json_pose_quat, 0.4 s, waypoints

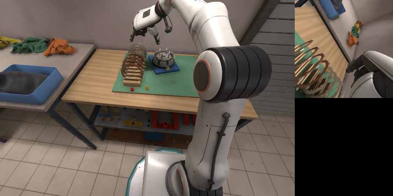R 712 245 978, 46 2 -89, 3 100 4, 97, tips 21 -14 175, 21 147 177, 9 62 106, -14 57 94, -30 55 85. Base. Head 5 52. Camera 17 164 1313, 62 6 -78, 9 -100 0
{"arm": {"position": [0.712, 0.245, 0.978], "rotation": [0.236, 0.018, 0.972, 0.016], "gripper": 0.097, "thumb": [0.021, -0.014, 0.175], "index": [0.021, 0.147, 0.177], "middle": [0.009, 0.062, 0.106], "ring": [-0.014, 0.057, 0.094], "little": [-0.030, 0.055, 0.085]}, "base": [0.000, 0.000, 0.000], "head": [0.093, 0.900]}

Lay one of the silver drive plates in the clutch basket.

{"arm": {"position": [0.695, 0.308, 0.926], "rotation": [0.261, 0.000, 0.965, 0.005], "gripper": 0.098, "thumb": [0.021, -0.016, 0.175], "middle": [0.009, 0.062, 0.105]}}
